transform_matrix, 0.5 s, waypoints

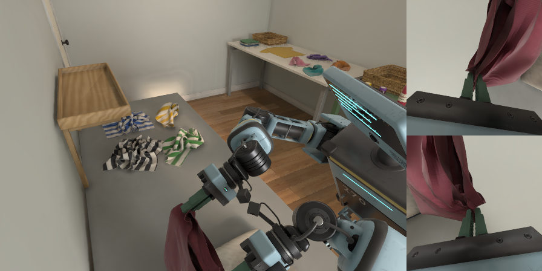R 741 -103 1119, 87 0 -50, 50 1 87, 6. L 745 98 1122, 87 -2 -50, -50 0 -87, 7. Base. Camera 872 279 1611, -34 -76 -56, -91 41 0
right matrix: -0.003 0.500 0.866 0.741 1.000 0.011 -0.003 -0.103 -0.011 0.866 -0.500 1.119; gripper: 0.006
left matrix: -0.016 -0.498 0.867 0.745 -1.000 0.003 -0.017 0.098 0.006 -0.867 -0.498 1.122; gripper: 0.007
base: 0.000 0.000 0.000

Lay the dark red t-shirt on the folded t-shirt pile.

right matrix: -0.002 0.503 0.865 0.701 1.000 0.007 -0.001 -0.103 -0.007 0.865 -0.503 1.093; gripper: 0.000
left matrix: -0.016 -0.506 0.862 0.705 -1.000 0.003 -0.017 0.099 0.006 -0.862 -0.506 1.096; gripper: 0.000
